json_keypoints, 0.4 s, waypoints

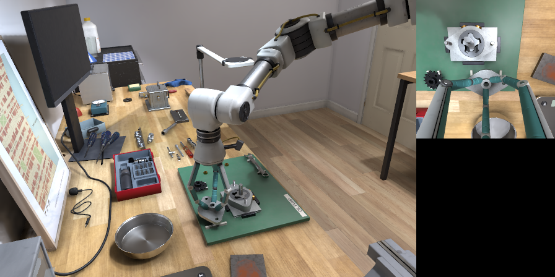R 621 -310 58, 0 0 -100, 53 85 0, 20, tips 0 -15 199, 15 8 199, -15 9 199. Base. Camera 834 381 605, -26 -86 -43, -95 32 -5
{"arm": {"points": [620.9, -309.7, 178.3, 610.5, -326.8, 58.3, 631.9, -292.7, 58.3], "thumb": [0.0, -14.9, 198.7], "index": [14.8, 8.4, 199.1], "middle": [-15.1, 9.4, 199.3]}, "base": [0.0, 0.0, 0.000]}

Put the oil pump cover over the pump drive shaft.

{"arm": {"points": [564.4, -326.8, 231.0, 557.7, -337.6, 111.0, 571.3, -315.9, 111.0], "thumb": [0.0, 0.3, 193.8], "index": [-5.4, -3.9, 190.7], "middle": [5.7, -3.5, 190.9]}, "base": [0.1, 0.0, 0.000]}
